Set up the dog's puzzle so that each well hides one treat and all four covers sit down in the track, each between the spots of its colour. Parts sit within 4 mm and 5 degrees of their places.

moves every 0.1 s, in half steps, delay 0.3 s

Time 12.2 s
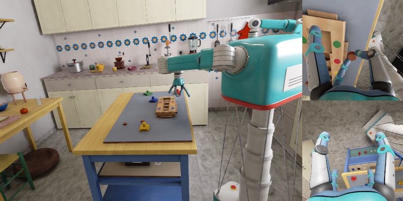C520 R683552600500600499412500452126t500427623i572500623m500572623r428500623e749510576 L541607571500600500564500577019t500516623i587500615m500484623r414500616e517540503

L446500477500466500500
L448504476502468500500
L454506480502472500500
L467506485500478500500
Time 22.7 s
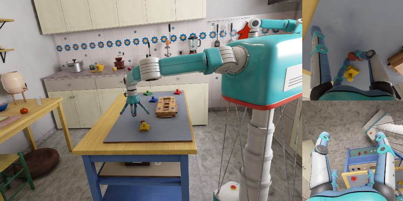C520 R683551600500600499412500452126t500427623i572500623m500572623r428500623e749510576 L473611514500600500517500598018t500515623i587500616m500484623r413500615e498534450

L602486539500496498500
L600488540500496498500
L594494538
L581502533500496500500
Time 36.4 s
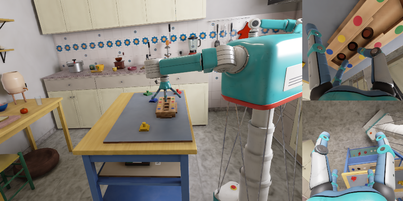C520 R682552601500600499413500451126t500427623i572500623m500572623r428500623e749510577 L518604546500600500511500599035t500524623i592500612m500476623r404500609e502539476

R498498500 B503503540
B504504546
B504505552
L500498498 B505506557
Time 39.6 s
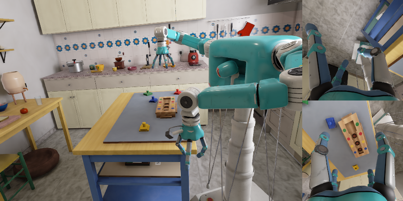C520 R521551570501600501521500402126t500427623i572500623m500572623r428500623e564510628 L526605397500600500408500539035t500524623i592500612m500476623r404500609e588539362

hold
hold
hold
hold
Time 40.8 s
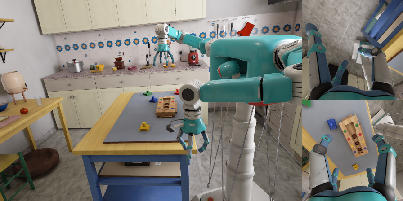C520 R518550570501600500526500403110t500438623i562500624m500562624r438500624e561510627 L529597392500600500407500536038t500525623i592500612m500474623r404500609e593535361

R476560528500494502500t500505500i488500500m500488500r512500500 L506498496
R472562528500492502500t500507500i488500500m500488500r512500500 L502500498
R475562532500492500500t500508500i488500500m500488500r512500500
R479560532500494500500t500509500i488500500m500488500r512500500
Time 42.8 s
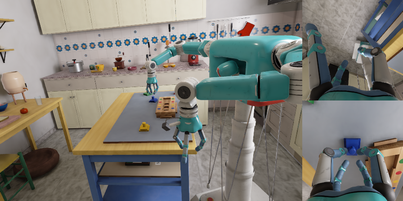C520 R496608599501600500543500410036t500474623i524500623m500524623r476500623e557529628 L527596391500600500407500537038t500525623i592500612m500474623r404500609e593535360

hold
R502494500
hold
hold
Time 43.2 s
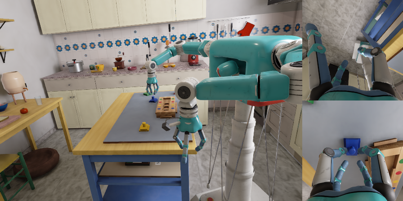C520 R496608599501600500543500410038t500474623i525500623m500525623r475500623e557529628 L527596391500600500407500537038t500525623i592500612m500474623r404500609e593535360

hold
R500514500500502500500
R498530498t500504500i497500500m500497500r503500500
R500536498500502500500t500503499i495500498m500495498r505500498
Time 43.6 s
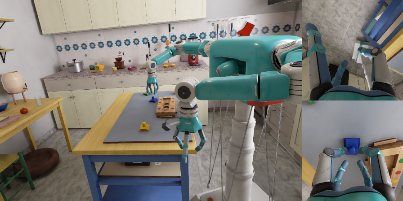C520 R496607599501600500543500410038t500474623i525500623m500525623r475500623e557529628 L527596391500600500407500537038t500525623i592500612m500474623r404500609e593535360

R500532498500504500500t500508497i487500495m500487495r513500495
R500518500t500501499i498500499m500498499r502500499
Rt500506498i491500497m500491497r509500497
R502498500t500499502i505500503m500505503r495500503
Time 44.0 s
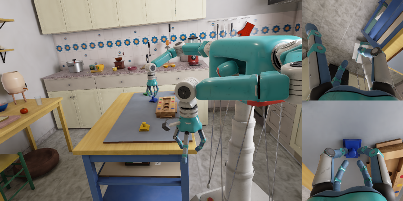C520 R496614599501600500541500409032t500477623i522500622m500522622r478500622e556533627 L527596391500600500407500537038t500525623i592500612m500474623r404500609e593535360

Rt500501500i498500500m500498500r502500500
R502498500t500499502i502500503m500503503r498500503
Rt500508501i493500501m500493501r507500501
Rt500502499i497500499m500497499r503500499
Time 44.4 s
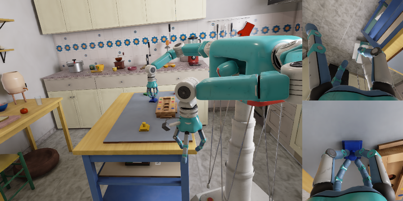C520 R496615599501600500541500409025t500480622i518500622m500518622r482500622e555533627 L527596391500600500407500537038t500525623i592500612m500474623r404500609e593535360

Rt500510496i486500493m500485493r514500493
Rt500514491i478500486m500479487r522500486
Rt500515492
hold
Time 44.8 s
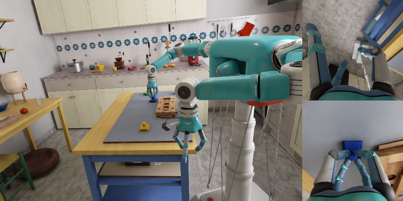C520 R496616599501600500541500409017t500483622i515500622m500514622r485500622e555533627 L527596391500600500407500537038t500525623i592500612m500474623r404500609e593535360

Ri480500488m500482490r520500488
hold
hold
R502480500
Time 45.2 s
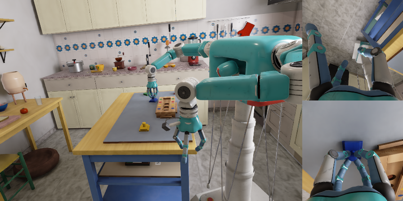C520 R496616599501600500541500409014t500485622i514500621m500513621r486500621e555533627 L527596391500600500407500537038t500525623i592500612m500474623r404500609e593535360

R502460500
R509440493500494500500
R521428484500488500500
R543440466498484500500
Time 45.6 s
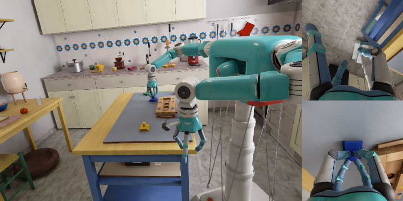C520 R496610599501600501541500409014t500485622i514500621m500513621r486500621e556532627 L527596391500600500407500537038t500525623i592500612m500474623r404500609e593535360

R562464451496482498500
R571484442496482498500
R571494440496484496500
R564502448496486496500
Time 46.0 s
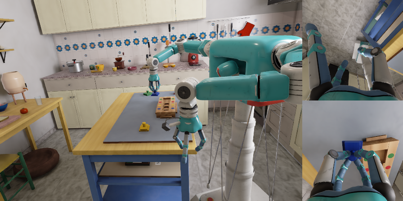C520 R504600592501600499551499414014t500485622i514500621m500513621r486500621e561524630 L527596391500600500407500537038t500525623i592500612m500474623r404500609e593535360

R553508457496488496500
R536508471496490496500
R521506482496494496500
R511504493
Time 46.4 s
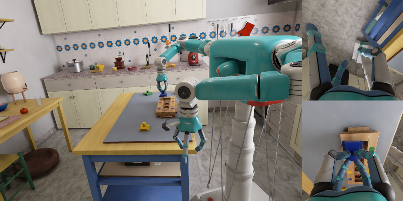C520 R518601580504600497560495420014t500485622i514500621m500513621r486500621e563523631 L527596391500600500407500537038t500525623i592500612m500474623r404500609e593535360

R504504498
Ri480499488m500482489r520499488
Ri480499488r520499488
R502498502i480499488r520499488
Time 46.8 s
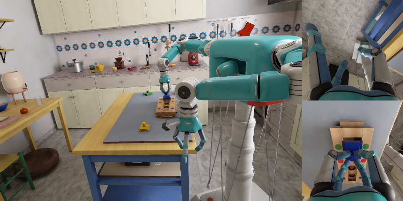C520 R521603577505600495562493422014t500485622i514500621m500513621r486500621e563524631 L527596391500600500407500537038t500525623i592500612m500474623r404500609e593535360

Ri480498488r520498488
Ri480498488r520498488
Ri480498488r520498488
Ri480498488r520498488
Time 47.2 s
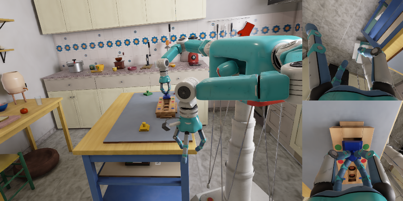C520 R521603578505600495562493422014t500485622i514500621m500513621r486500621e563524631 L527596391500600500407500537038t500525623i592500612m500474623r404500609e593535360

R502502500i480498488r520498488
R504506502i480498488r520498488
R504508502500502502500i480498488r520498488
R504506500i480498488r520498488
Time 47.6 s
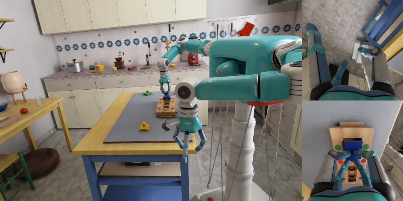C520 R521603578505600495562493422014t500485622i514500621m500513621r486500621e563524631 L527596391500600500407500537038t500525623i592500612m500474623r404500609e593535360

R504506500i480498488r520498488
R500506502i480498488r520498488
R499502506i480498488r520498488
R498500504504500502500i480498488r520498488
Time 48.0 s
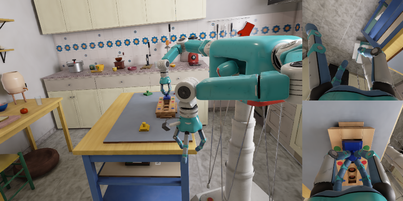C520 R522605578505600495561493421014t500485622i514500621m500513621r486500621e563525631 L527596391500600500407500537038t500525623i592500612m500474623r404500609e593535360

R502502500508500505500i480498488r520498488
R506504496509500507500i480498488r520498488
R506506496506500505500i480498488r520498488
R504506496i480497488r520497488
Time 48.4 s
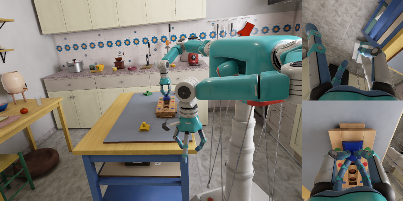C520 R521607578503600498561497421014t500485622i514500621m500513621r486500621e562526631 L527596391500600500407500537038t500525623i592500612m500474623r404500609e593535360

R502508498i480497488r520497488
R502508500i480497488r520497488
R502508500i480497488r520497488
R502508500i480497488r520497488
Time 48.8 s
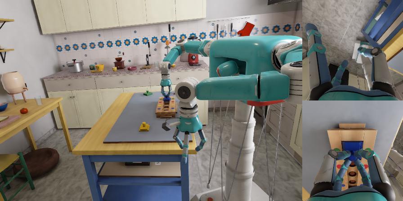C520 R522609577501600501562500421014t500485622i514500621m500513621r486500621e561527630 L527596391500600500407500537038t500525623i592500612m500474623r404500609e593535360

R502508500i480497488r520497488
R502510502i480497488r520497488e494500495
R502496502i480497488r520497488e502500502
Ri480497489r520497489e502504500
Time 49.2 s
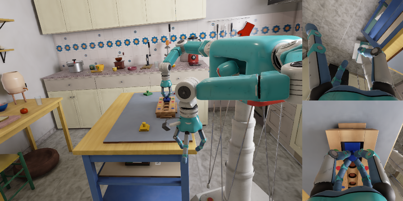C520 R522610577500600501562501421014t500485621i514500621m500512621r486500621e561528630 L527596391500600500407500537038t500525623i592500612m500474623r404500609e593535360

R500500500i480497488r520497488
Ri480497488r520497488
Ri480497488r520497488
Ri480497488r520497488
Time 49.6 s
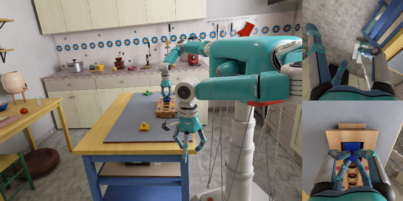C520 R522610577501600501561501421014t500485621i514500621m500512621r486500621e561528630 L527596391500600500407500537038t500525623i592500612m500474623r404500609e593535360

R502498498i480497488m500483490r520497488
R501500490i480497488r520497488
R498500472i480497488r520497488
R494500452i480496488r520496488
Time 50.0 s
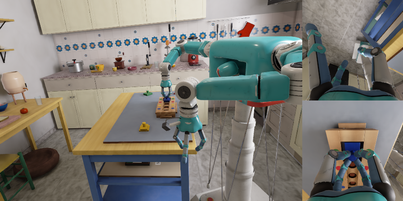C520 R522610577501600501561501421014t500485621i514500621m500512621r486500621e561528630 L527596391500600500407500537038t500525623i592500612m500474623r404500609e593535360

R493500436t500514492i480496488r520496488
R494500426i480496488r520496488
R493500420i480496488r520496488
R491500418i480496488r520496488
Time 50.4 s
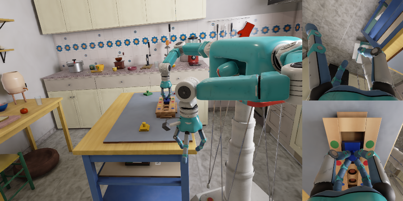C520 R520610566500600501562501421014t500485621i514500621m500512621r486500621e555533626 L527596391500600500407500537038t500525623i592500612m500474623r404500609e593535360

R491500418i480496488r520496488
R493500418i480496488r520496488
R493498422i480496488r520496488
R494498426i480496488r520496488
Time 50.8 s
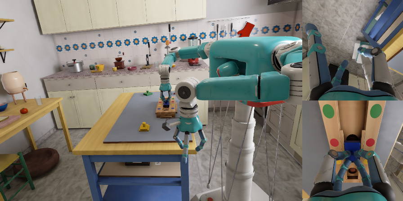C520 R518610550500600501562501421014t500485621i514500621m500512621r486500621e543541616 L527596391500600500407500537038t500525623i592500612m500474623r404500609e593535360

R495500438i480496488r520496488
R496498458i480496488r520496488
R500500478t500507497i489498495m500491496r511498495
R501500492t500500499i499500500m500499500r501500500
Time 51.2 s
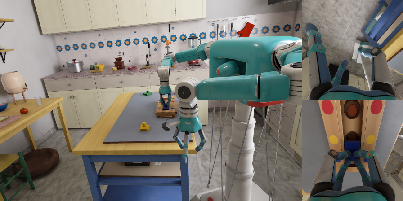C520 R517610535501600501562501421014t500485621i514500621m500513621r486500621e535547603 L527596391500600500407500537038t500525623i592500612m500474623r404500609e593535360

Rt500498500i501500500m500501500r499500500
Rt500497500i503500500m500503500r497500500
Rt500497500i503500500m500503500r497500500
Ri503500500m500503500r497500500
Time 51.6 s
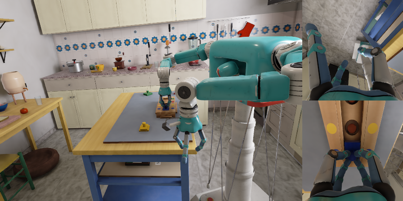C520 R516610532500600501562501421017t500483622i515500622m500514622r485500622e533548600 L527596391500600500407500537038t500525623i592500612m500474623r404500609e593535360

Rt500499500
Rt500499500i503500500m500504500r497500500
Rt500498501i503500501m500505501r496500501
Ri503500501
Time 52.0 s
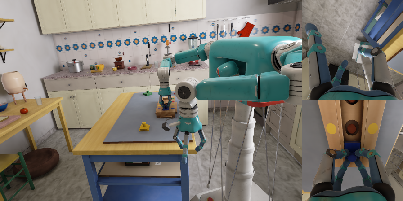C520 R516610532501600501562501421023t500480622i518500622m500517622r482500622e533548600 L527596391500600500407500537038t500525623i592500612m500474623r404500609e593535360

Rt500498501i503500501m500503501
Rm500502501
Rr499500500
R500488500t500496500i504500500m500504500r496500500
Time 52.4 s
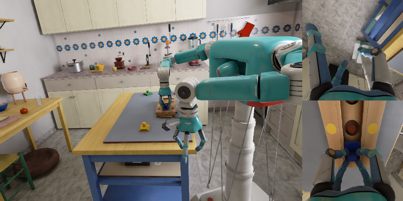C520 R516610532501600501562501421029t500479623i521500623m500521622r479500623e533548600 L527596391500600500407500537038t500525623i592500612m500474623r404500609e593535360

R500470498m500504500
R488458481
R470456456
R454468436500498500500
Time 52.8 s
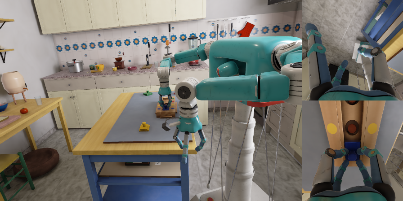C520 R516608532501600501562501421035t500476623i524500623m500524623r476500623e533546600 L527596391500600500407500537038t500525623i592500612m500474623r404500609e593535360

R445488424
R443502421500498500500
R443506421
R445508420500498502500
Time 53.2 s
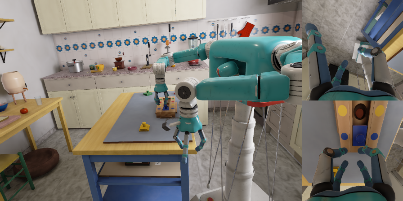C520 R506602519501600501562500422038t500474623i526500623m500526623r475500623e527545587 L527596391500600500407500537038t500525623i592500612m500474623r404500609e593535360

R445510418
R445512422498498500500
R445514424498498500500
R452514438
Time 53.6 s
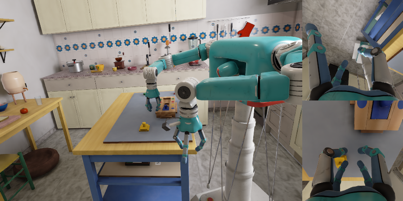C520 R494604501501600501563501423038t500474623i526500623m500526623r475500623e523547565 L527596391500600500407500537038t500525623i592500612m500474623r404500609e593535360

R466514455500498502500
R480510476
R493506491
R500502500
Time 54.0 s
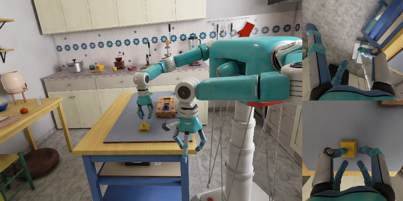C520 R483608487501600501565500424038t500474623i526500623m500526623r475500623e525547544 L527596391500600500407500537038t500525623i592500612m500474623r404500609e593535360

hold
hold
hold
R498510502
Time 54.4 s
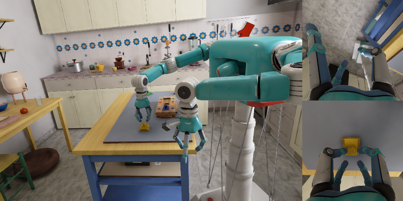C520 R482609485501600501565500424038t500474623i526500623m500526623r475500623e526547542 L527596391500600500407500537038t500525623i592500612m500474623r404500609e593535360

R496524504t500503500i496500500m500496500r504500500
R496528504t500502500i496500499m500496499r504500499
R498524502t500508498i488500496m500488496r512500496
R502514502500502500500t500501500i498500500m500498500r502500500
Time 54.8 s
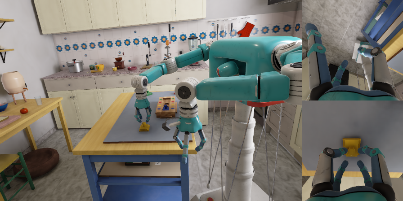C520 R481612486501600501565500424037t500475623i525500623m500525623r475500623e526549541 L527596391500600500407500537038t500525623i592500612m500474623r404500609e593535360

Rt500507498i490500497m500490497r509500497
Rt500498501i504500502m500504502r496500502
Rt500503499i496500499m500495499r504500499
Rt500508497i490500495m500490495r511500495
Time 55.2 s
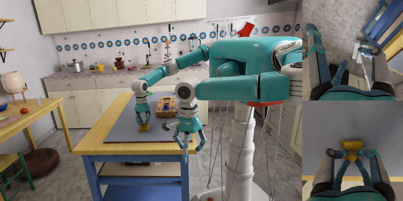C520 R481616486501600501564500423025t500480622i518500621m500518622r482500621e527550540 L527596391500600500407500537038t500525623i592500612m500474623r404500609e593535360

Rt500515493i480500489m500480489r520500489
Rt500499502i505500502m500505502r495500502
Rt500499501i499500500m500499500r501500500
Rt500505498i490500496m500490496r510500496
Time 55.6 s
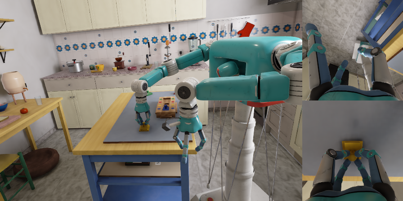C520 R481616486501600501564500423015t500485620i514500620m500513620r486500620e527550540 L527596391500600500407500537038t500525623i592500612m500474623r404500609e593535360

Rt500512493i480500489m500480489r520500489
Rt500512493
R502498500i483500490m500484490r517500490
hold
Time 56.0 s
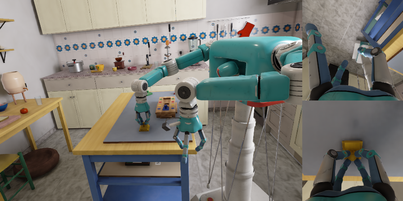C520 R481616486501600501564500423014t500485621i514500620m500513620r486500620e527550540 L527596391500600500407500537038t500525623i592500612m500474623r404500609e593535360

hold
R502476500
R502452502
R508426517e482462542
R517412537e478456570
R530426564e482472596
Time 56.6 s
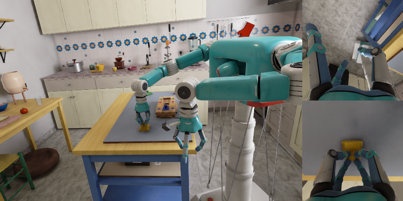C520 R481613486501600501564500423014t500485621i514500620m500513620r486500620e526548541 L527596391500600500407500537038t500525623i592500612m500474623r404500609e593535360

R537452585500502500500e490486611
R542476597e500492618
R547490600
R547496602
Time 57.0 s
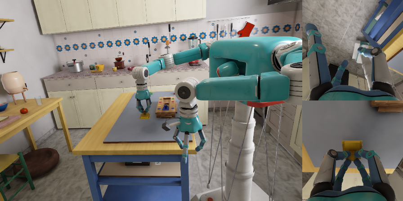C520 R486598496500600501564500423014t500485621i514500620m500513620r486500620e522542562 L527596391500600500407500537038t500525623i592500612m500474623r404500609e593535360

R547498600
R547498598500500500500
R545496601500502500500
R545496601
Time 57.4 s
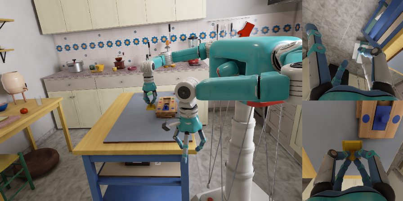C520 R495596519500600501563500423014t500485621i514500620m500513620r486500620e526541587 L527596391500600500407500537038t500525623i592500612m500474623r404500609e593535360

R547498602500500498500
R545498601498500498500
R545498603498502496500
R545500603498502496500
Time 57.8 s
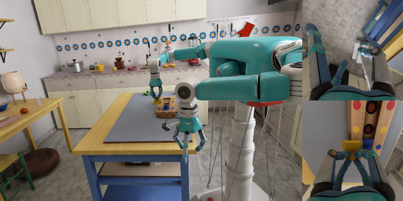C520 R506596544500600500563500422014t500485621i514500620m500513620r486500620e537538609 L527596391500600500407500537038t500525623i592500612m500474623r404500609e593535360

R545504599496500496500
R540518587496500496500
R532532573498500496500t500510495i483499490m500484491r517499490
R520530548498500496500
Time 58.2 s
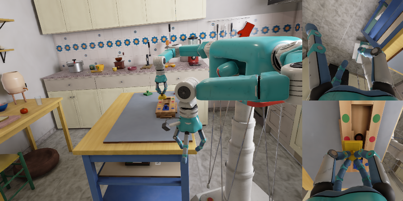C520 R515596563502600498562497422014t500485621i514500620m500513620r486500620e554530626 L527596391500600500407500537038t500525623i592500612m500474623r404500609e593535360

R512522527496500498500
R505512512498500498500
R502506504i483499490r517499490
Ri483499490r517499490
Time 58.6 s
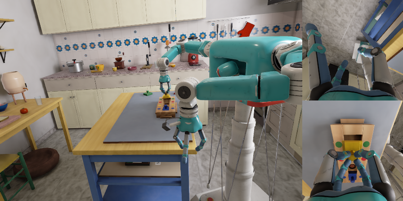C520 R521603577505600495562493422014t500485621i514500620m500513620r486500620e564526631 L527596391500600500407500537038t500525623i592500612m500474623r404500609e593535360

Ri483499490r517499490
Ri483499490r517499490
Ri483499490r517499490
Ri483499490r517499490
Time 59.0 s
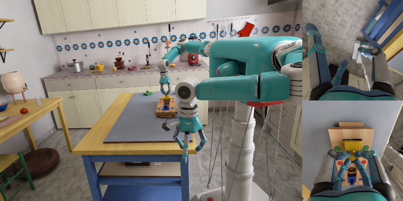C520 R521604578506600495562492422014t500485621i514500620m500513620r486500620e564526631 L527596391500600500407500537038t500525623i592500612m500474623r404500609e593535360

Ri483498490r517498490
Ri483498490r517498490
R502498500498502500500i483498490r517498490
Ri483498490r517498490
R502502500498502502500i483498490r517498490
R502504500i483498490r517498490
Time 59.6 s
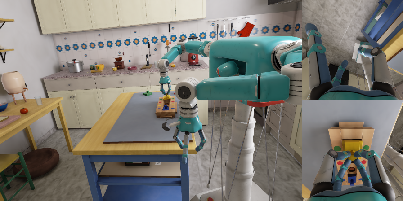C520 R521604578506600494561492422014t500485621i514500620m500513620r486500620e564526631 L527596391500600500407500537038t500525623i592500612m500474623r404500609e593535360

R500504504i483498490r517498490
R499502506i483498490r517498490
R502502502506500503500i483498490r517498490
R506502496511500507500i483498490r517498490
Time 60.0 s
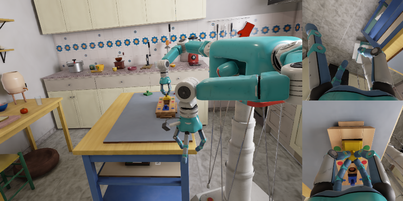C520 R521605578505600493561492421014t500485621i514500620m500513620r486500620e564526632 L527596391500600500407500537038t500525623i592500612m500474623r404500609e593535360

R503504494507500507500i483498490r517498490
R504506496504500504500i483498490r517498490
R504508500i483498490r517498490e494498497
R502508500i483498490r517498490e496500498
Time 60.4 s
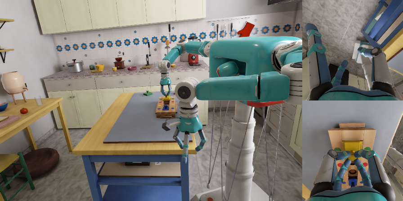C520 R521607578501600498561498421014t500485621i514500620m500513620r486500620e563528631 L527596391500600500407500537038t500525623i592500612m500474623r404500609e593535360

R500506500i483498490r518498490
R502508500i483498490r518498490
R502510500i483498490r517498490
R502508500i483498489r517498489
